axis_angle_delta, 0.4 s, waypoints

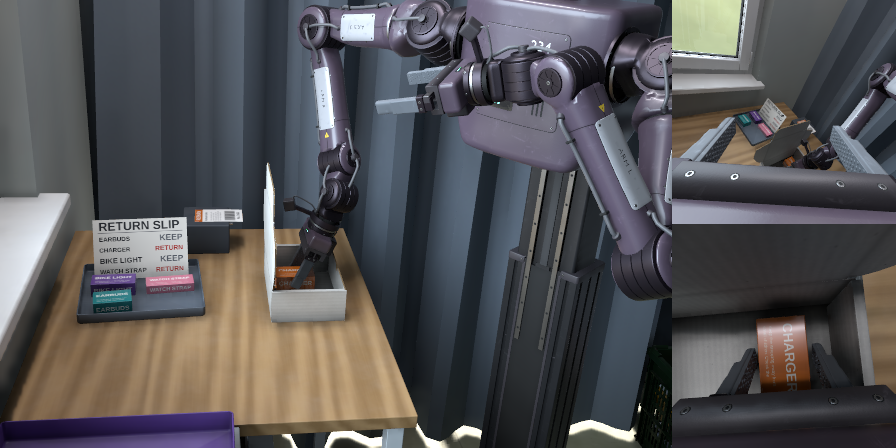R 220 -439 26, 34 -25 -91, -59 -81 0, 63. L 318 -101 518, 23 -94 -27, -93 -29 22, 110. Base. Camera 1247 676 792, -66 -64 -39, -71 70 6

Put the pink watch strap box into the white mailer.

right position: -1.3 0.3 5.6; rotation: 0.11 0.15 0.98 0.7
left position: 0.0 0.0 0.0; rotation: -0.74 -0.67 -0.04 0.1
base: 0.0 0.0 0.0
